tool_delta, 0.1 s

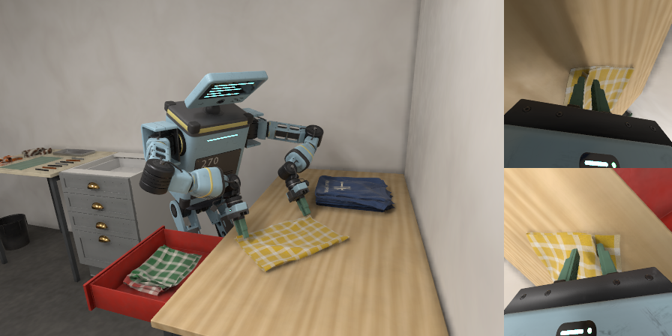R -63 598 1090, 24 88 -41, -45 47 76, 34. L 211 595 1265, 33 77 -55, 39 -64 -66, 14. Base. Camera 1448, -1 29 96, 100 5 0

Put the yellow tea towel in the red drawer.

R500497501491499500500 L501498488 B500500500
